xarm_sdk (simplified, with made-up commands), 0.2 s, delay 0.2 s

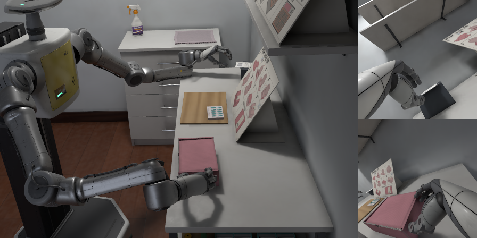R 697 -235 863, -23 86 -46, 96 28 3, 65, tips 12 11 134, 29 92 135, 7 91 135, -11 91 132. L 656 746 893, 87 4 -49, -49 -2 -87, 29, tips 15 -28 134, 25 -73 135, 6 -74 136, -12 -75 131. Base. Camera 950 -1261 1659, -24 84 -48, 97 25 -5
right.set_servo_cartesian([696.9, -235.4, 863.0, 176.3, -62.4, 109.4])
right.set_gripper_position(530)
right.move_thumb(12.0, 10.7, 134.1)
right.move_index(29.4, 92.0, 134.8)
right.move_middle(6.6, 91.1, 135.4)
right.move_ring(-11.0, 91.4, 131.6)
left.set_servo_cartesian([655.9, 746.0, 893.5, -119.4, -0.1, -87.3])
left.set_gripper_position(239)
left.move_thumb(14.8, -28.0, 134.5)
left.move_index(24.6, -73.2, 135.2)
left.move_middle(6.5, -73.6, 135.7)
left.move_ring(-11.5, -74.5, 131.5)
base.move(0.0, 0.0, 0.0)

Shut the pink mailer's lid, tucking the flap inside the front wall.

right.set_servo_cartesian([696.3, -233.4, 855.0, 180.1, -62.0, 106.4])
right.set_gripper_position(527)
right.move_thumb(12.4, 10.2, 134.4)
right.move_index(20.6, 90.8, 135.6)
right.move_middle(6.6, 91.3, 135.6)
right.move_ring(-10.9, 91.6, 131.6)
left.set_servo_cartesian([660.7, 750.2, 890.8, -120.0, -0.1, -86.8])
left.set_gripper_position(243)
left.move_thumb(15.0, -27.2, 133.8)
left.move_index(24.7, -73.3, 135.3)
left.move_middle(6.5, -73.8, 135.9)
base.move(0.1, 0.3, 0.0)
